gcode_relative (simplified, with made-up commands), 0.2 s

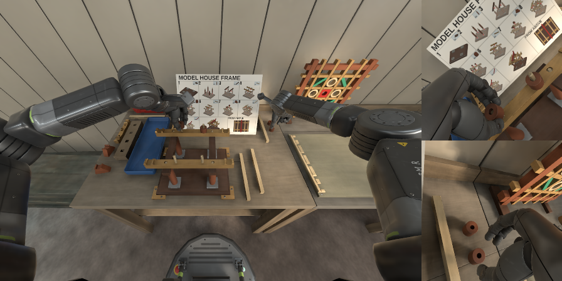R 676 -348 831, 0 0 -100, 70 -71 0, 38, tips 15 20 125, 24 73 125, 6 73 125, -10 40 66, -22 39 60. L 490 109 999, 0 -2 -100, -97 25 0, 18, tips 14 -29 125, 24 -61 125, 7 -64 125, -10 -42 58, -21 -41 53. Base. Head 0 45. Camera 108 0 1348, 66 0 -75, 0 -100 0

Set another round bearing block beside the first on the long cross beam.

T1 G91 G1 X0.0 Y0.0 Z0.0 A0.0 B0.0 C0.0 S37.8
T2 G91 G1 X0.3 Y-0.1 Z-8.8 A0.1 B0.1 C0.0 S3.3
